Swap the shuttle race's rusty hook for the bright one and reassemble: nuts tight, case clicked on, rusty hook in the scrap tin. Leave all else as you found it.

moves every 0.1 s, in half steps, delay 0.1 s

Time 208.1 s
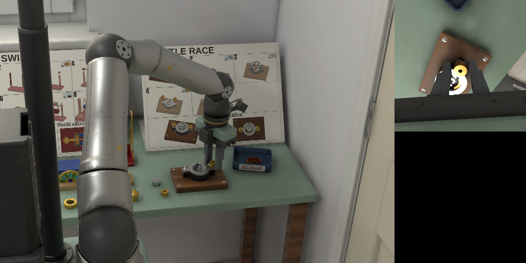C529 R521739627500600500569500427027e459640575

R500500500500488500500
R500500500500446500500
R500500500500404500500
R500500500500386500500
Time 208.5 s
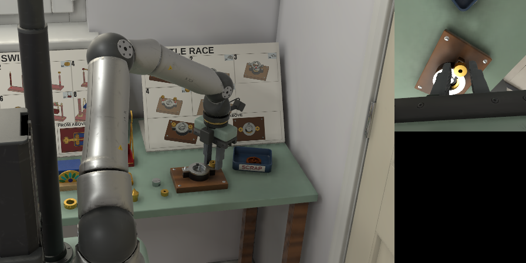C529 R521739627500600500586500449027e463638573

R500500500500382500500
R500500500500382500500
R500498500500384500500e528484485
R500498500500384500500
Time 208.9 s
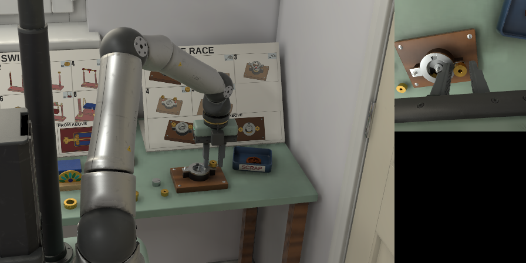C529 R521739627500600500593500536027e470633569

R498500499500384500500
R500500500500384500500
R500500500499384502500
R500500500499384502500
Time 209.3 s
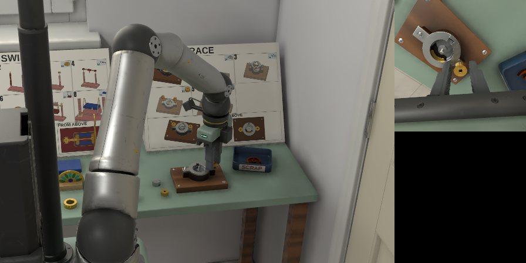C529 R521739627501600500531500595027e477630565

R500500500500384500500
R500500500500384500500
R500500500500384500500e529496487
R500498500500384500500
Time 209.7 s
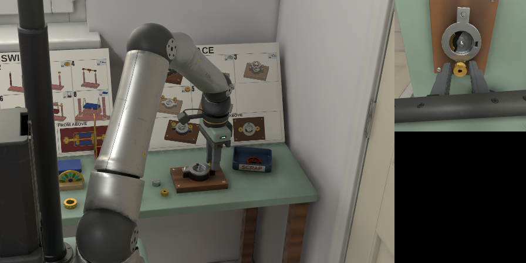C529 R521739627501600500446500584027e485629562

R500500500500382500500
R502500501499382502500
R500500500499384502500
R500500500500384500500
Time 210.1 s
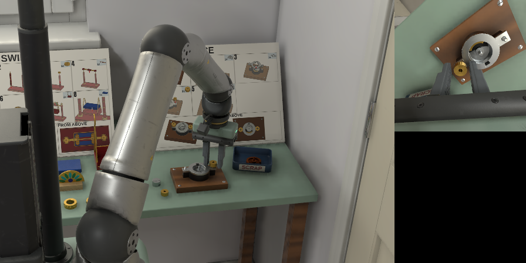C529 R521739628500600500400500510027e492628559

R500500500500384500500
R500500500500384500500e529502487
R500500500500384500500
R500500500500384500500
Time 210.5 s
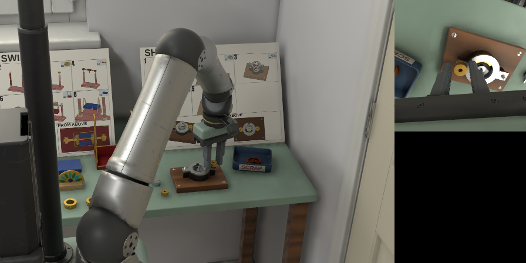C529 R521739627500600500430500429027e499629556

R500500500500384500500
R500500500500384500500
R500500500500382500500
R500500500500384500500
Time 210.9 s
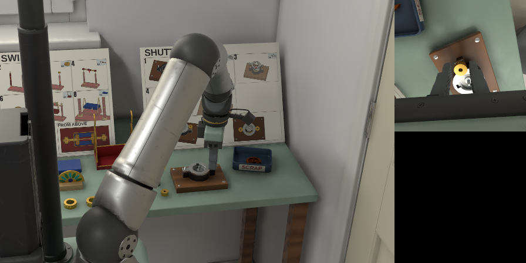C529 R521739628500600500512500401027e508631552

R500500500500384500500e530512489
R500500500499384502500
R500500500499396502500
R501500498500438500500
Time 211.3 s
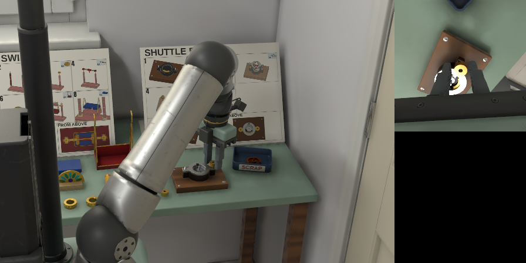C529 R521738628500600499584500446027e515634550

R500500500
R499500502500498500500
hold
R500500500500500500472
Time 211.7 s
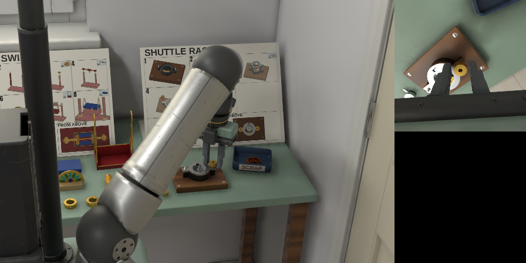C529 R521739628500600499592500462027e515634550

hold
hold
hold
R500500500500512500500
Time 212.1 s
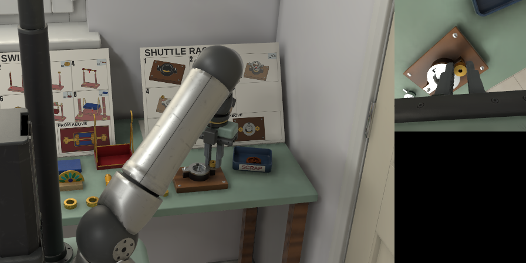C529 R521739628500600499592500462018e515634550

R500500500500554500500
R498500499500596500500
R498500499500614500500
R498500499500616500500
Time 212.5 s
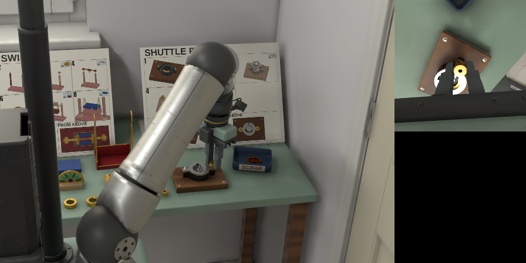C529 R521739627499600500553500415018e511632551

R498500499500616500500
R497500500500618500500e459486515
R499500502500618500500
R499500502500616500500
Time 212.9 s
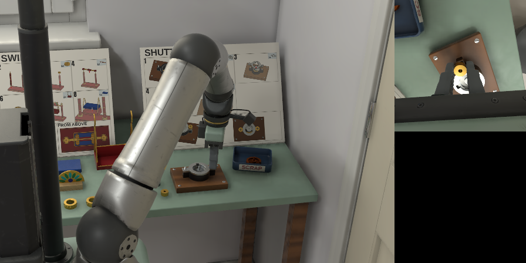C529 R521739627499600500467500406018e502629554

R499500502501616498500
R499500502501616498500
R499500502500616500500
R499500502500616500500
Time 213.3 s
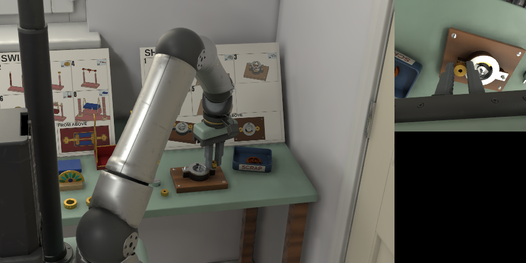C529 R521739627500600500406500466018e495628557

R499500502500616500500
R500500503500618500500e461502519
R500500503500618500500
R500500503500616500500
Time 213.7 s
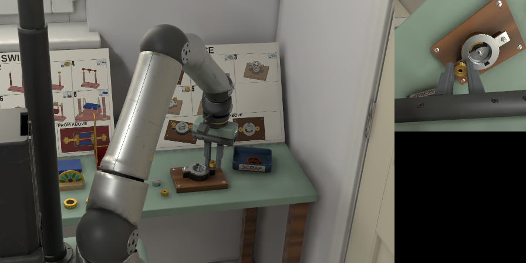C529 R521739627500600500415500552018e487628561

R502500501500616500500
R502500501500616500500
R502500501498618499500
R502502501498618499500
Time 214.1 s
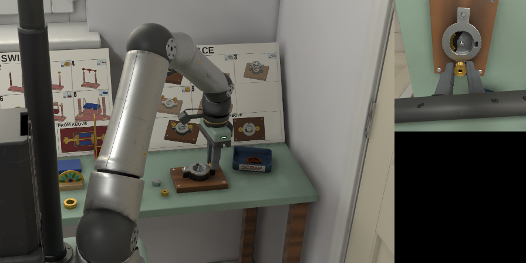C529 R521739627500600500487500599018e480629564

R502502501500616500500
R500502500500616500500e461514519
R500502500498616499500
R501502498498616499500
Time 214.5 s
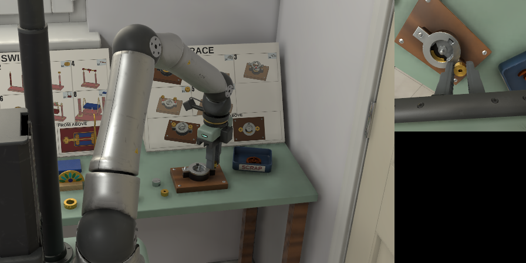C529 R521739628500600500569500572018e472632568

R501502498500616500500
R501502498500616500500
R500502500498618499500
R500502500498618499500
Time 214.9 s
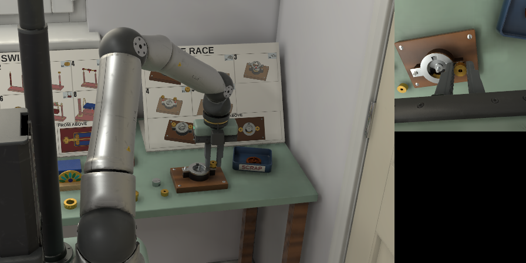C529 R521739628500600500600500491018e465636571

R498502499500616500500
R498502499500604500500e461530522
R498502499500562500500
hold
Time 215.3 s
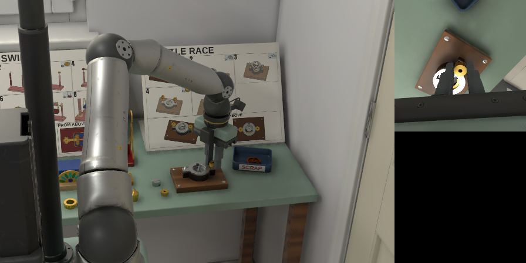C529 R521739628500600500570501428018e458641575

R498502499499502502500
hold
hold
R498502499500500500510
R498502499500500500509
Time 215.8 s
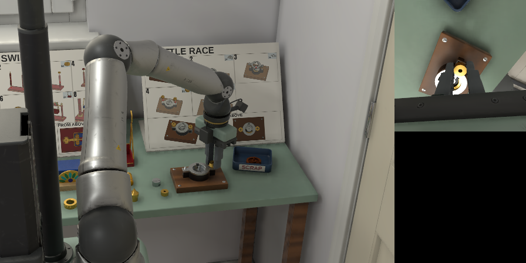C529 R521739628500600500568501427018e458641575

hold
hold
R500500500500488500500
R500500500500444500500
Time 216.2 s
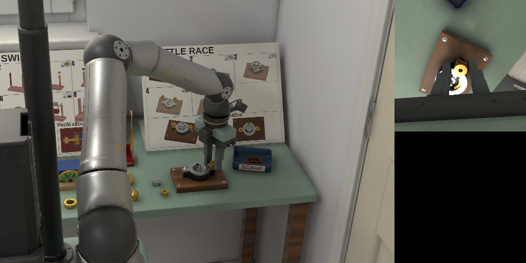C529 R521739627500600500569501428027e459640575

R500500500500402500500
R502498501500386500500
R500498500500384500500e527482486
R500500500500384500500
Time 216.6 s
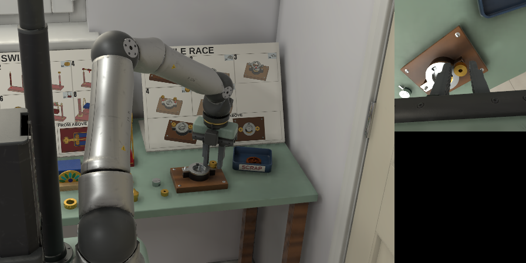C529 R521739627500600500600500492027e465636572

R500500500500384500500
R500500500500384500500
R500500500500384500500
R500500500500382500500
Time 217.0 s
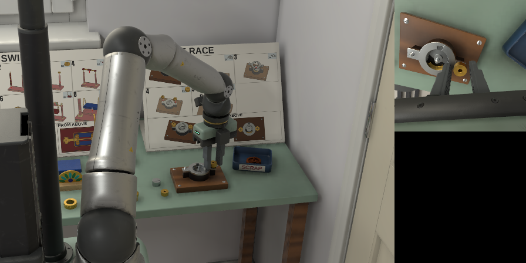C529 R521739627500600500569500572027e472632568

R500498500500382500500
R500500500500384500500
R500500500499384502500e530492486
R500500500499384502500
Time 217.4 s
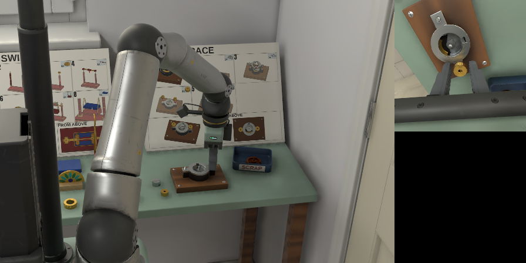C529 R521739627501600500487500599027e480630564

R500500500500384500500
R503500500500384500500
R500500500500384500500
R500500500500384500500
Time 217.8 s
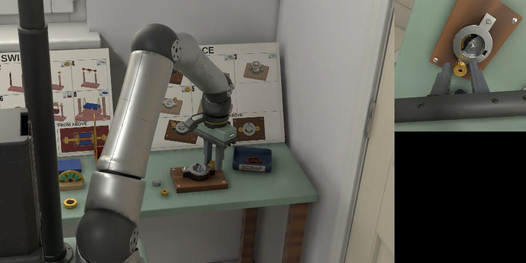C529 R521739627500600500415500552027e487629561

R500500500500384500500
R500500500500384500500e529500487
R500500500500384500500
R498500499500382500500
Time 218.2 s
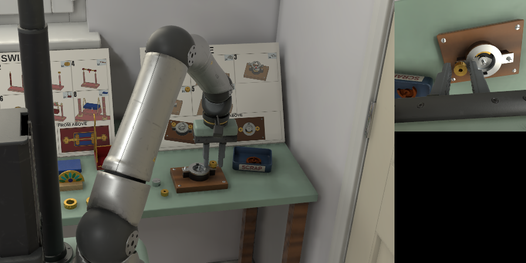C529 R521739628500600501406501466027e494628558

R500500500499382502500
R500500500500384500500
R500500500500384500500
R500500500500384500500
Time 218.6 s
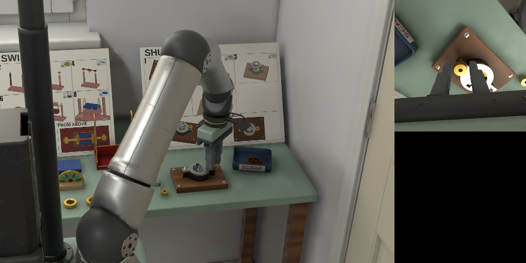C529 R521739628500600500457500410027e501629555

R500502500500384500500e529508490
R500500500500384500500
R500500500500384500500
R503500500500384500500
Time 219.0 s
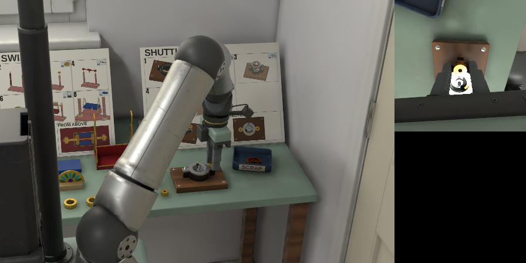C529 R521739628500600500554500416027e510632552

R500500500500394500500
R499500502500438500500
hold
R500500500500498500500
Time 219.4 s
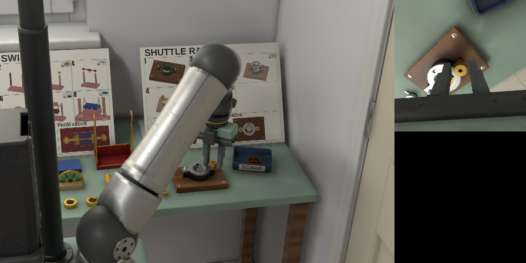C529 R521739627500600500592500462027e514634550

hold
hold
R500500500500500500472
hold
hold
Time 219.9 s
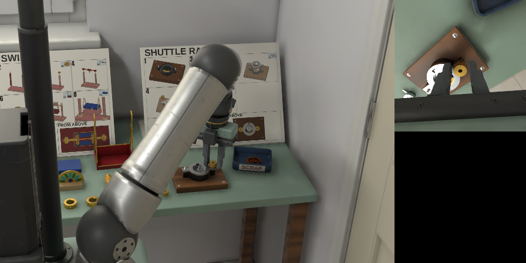C529 R521739627500600500593500462017e514634550

hold
R500500500500512500500
R500500500500556500500
R500500500500596500500
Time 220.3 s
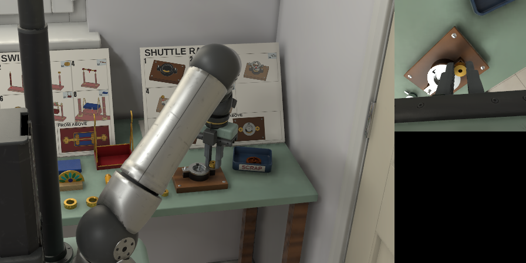C529 R521739627500600500584500445017e513633551

R500500500500612500500
R500500500500616500500e459486515
R500500500500616500500
R499500502500618500500
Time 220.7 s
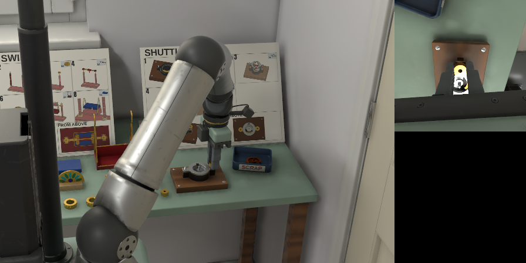C529 R521739627499600500512500401017e505630554

R499500502500618500500
R499500502500616500500
R499500502500616500500
R499500502500616500500
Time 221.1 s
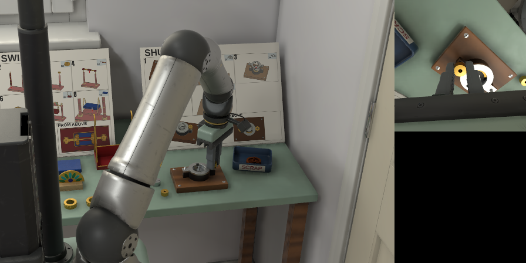C529 R521739627499600500429500429017e498629556

R499500502498616499500
R499500502498616499500e459498518
R499500502500616500500
R499500502500616500500
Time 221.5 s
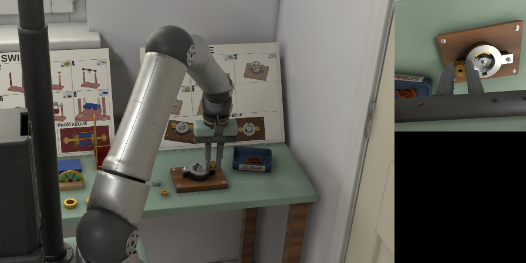C529 R521739627500600500401500510017e490628560

R500500500500616500500
R502500501500618500500
R502500501500616500500
R500500500500616500500e461508519
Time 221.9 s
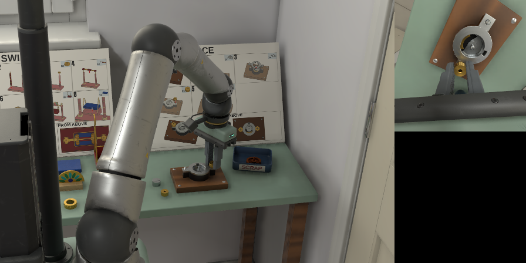C529 R521739627500600500445500584017e483629563

R500500500498616499500
R500500500498616499500
R500500500498618499500
R500502500498618499500
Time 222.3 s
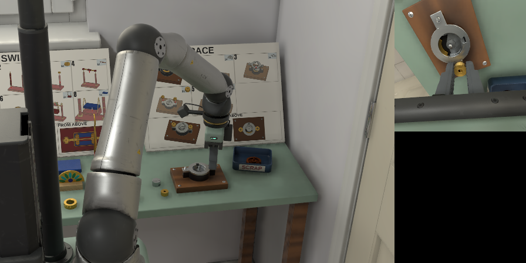C529 R521739627500600500532500595017e475631567

R500502500498616499500
R500502500498616499500
R500502500500616500500
R500502500500616500500e462522520
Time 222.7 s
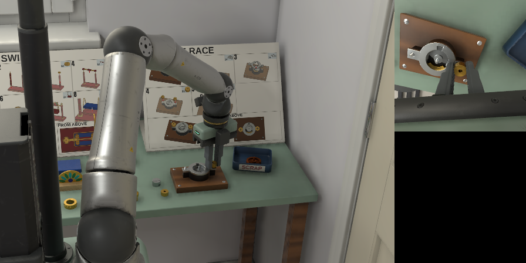C529 R521739627500600500594500535017e468634570

R500502500498616499500
R500502500498616499500
R500502500500616500500
R500502500500606500500
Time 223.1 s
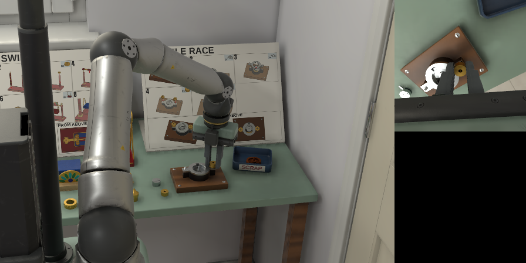C529 R521739627500600500586500449017e460639574

R500502500500562500500
R500502500500520500500
hold
hold
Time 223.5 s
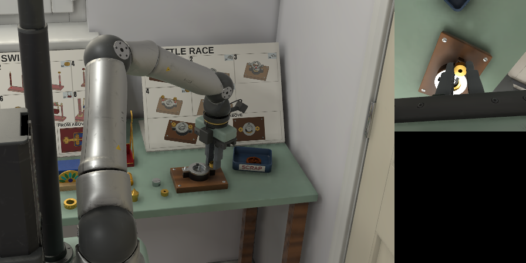C529 R521739627500600500569500427017e458641575

R498502499500500500510
hold
hold
hold
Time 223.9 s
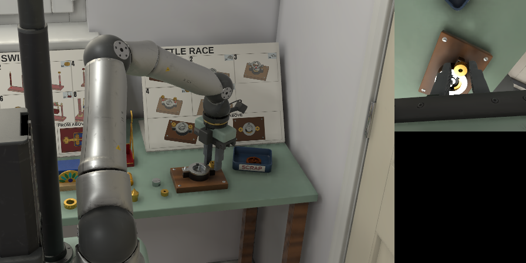C529 R521739627500600500568500427027e458641575

R502500501500488500500
R502498501500444500500
R500498500500404500500
R500498500500386500500e526480485
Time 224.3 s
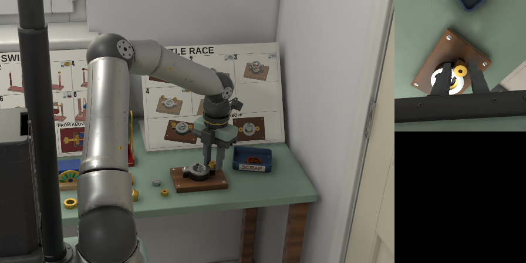C529 R521739627500600500591500459027e462638574

R500500500500384500500
R500500500500384500500
R500500500500384500500
R500500500500384500500
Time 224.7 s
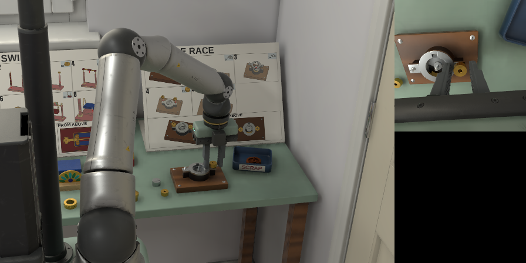C529 R521739627500600499589500545027e468634570

R500498500500382500500
R500498500500382500500
R500500500500384500500
R500500500499386502500e530492486
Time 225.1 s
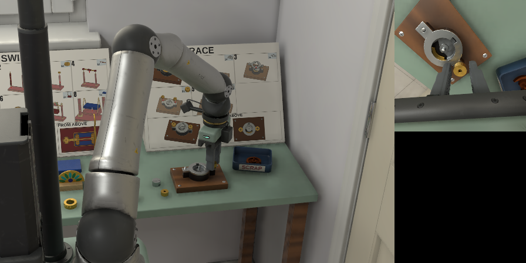C529 R521739627501600500520500598027e476631566

R500500500499384502500
R500500500500384500500
R501500498500384500500
R500500500500382500500
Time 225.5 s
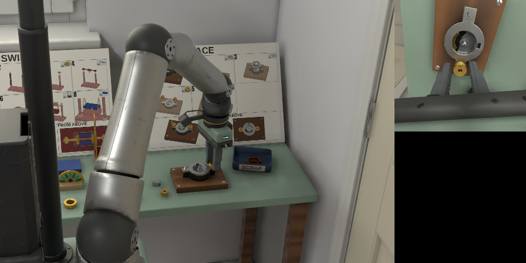C529 R521739627501600500436500577027e484629563

R500500500500384500500
R500498500499384502500e529498487
R500500500499384502500
R500500500500384500500
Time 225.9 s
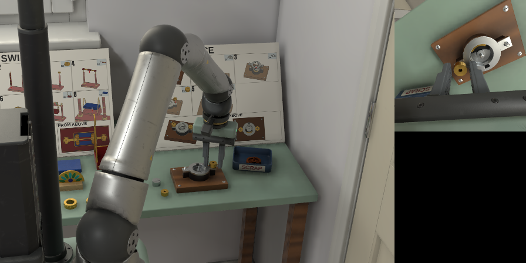C529 R521739627500600500400500499027e491629559

R500500500500384500500
R499500502500384500500
R500500500500382500500
R500500500500382500500
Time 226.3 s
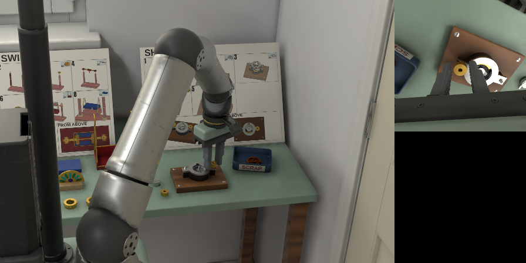C529 R521739627500600500438500421027e499629556

R500500500500384500500
R500500500500384500500e530506489
R500500500499384502500
R500500500499384502500
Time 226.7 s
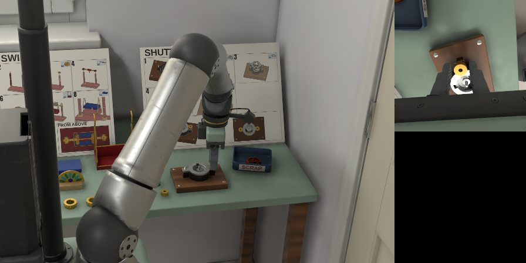C529 R520739628500600500523500403027e506631553

R501500498500384500500
R498500499502384501500
R500500500502394501500
R502500501500438500500
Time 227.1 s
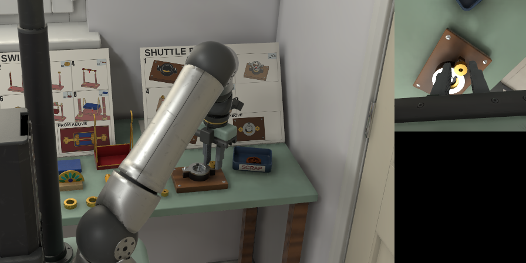C529 R521739627500600500589500454027e514633550

R500500500500480500500
hold
R500500500
R499500502500502500472
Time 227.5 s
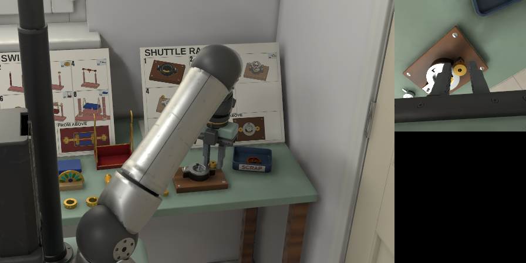C529 R521739627500600500593500462027e515634550

hold
R500500500
hold
R500500500500510500500
R500500500500552500500
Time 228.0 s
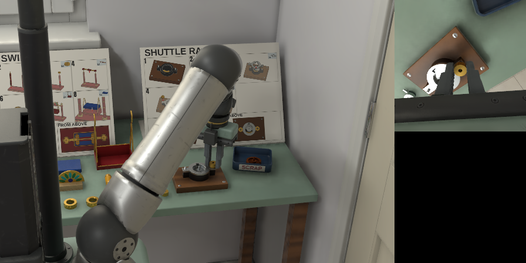C529 R521739627500600500592500461018e515634550

R500500500500594500500e466486513
R500500500500610500500
R500500500500612500500
R500500500500612500500
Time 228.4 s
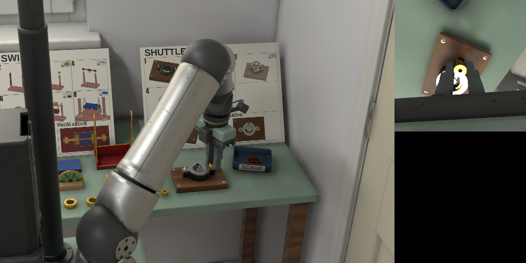C529 R521739627499600500546500411018e507631553

R499500502500612500500
R499500502500612500500
R499500502500612500500
R499500502500612500500
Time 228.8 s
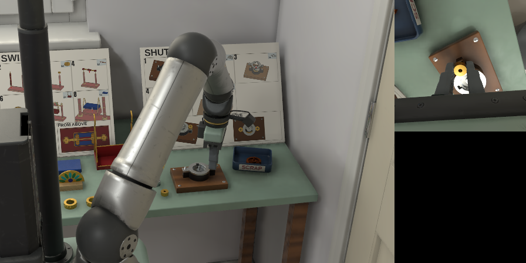C529 R521739627500600500462500407018e500629555

R499500502500612500500e460496516
R499500502500612500500
R499500502500612500500
R499502502500612500500
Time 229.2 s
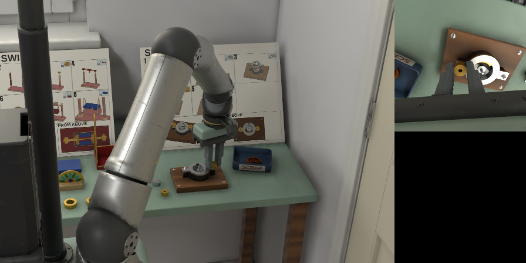C529 R521739627500600501405500468018e492628558

R499502502500614500500
R500502503500612500500
R500502503500612500500
R502502501500612500500
